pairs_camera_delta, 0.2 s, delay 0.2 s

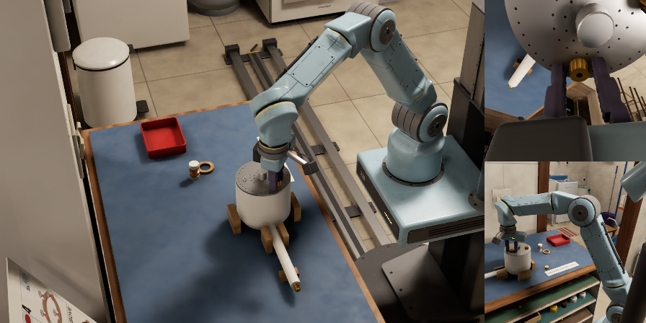R 69 47 1756, 3 78 63, 40 -58 71, 26. Camera 2172, -3 -78 -62

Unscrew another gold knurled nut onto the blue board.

position x=-7 y=-5 z=+7 rotation rx=+1.1 ry=+39.6 rz=+31.5
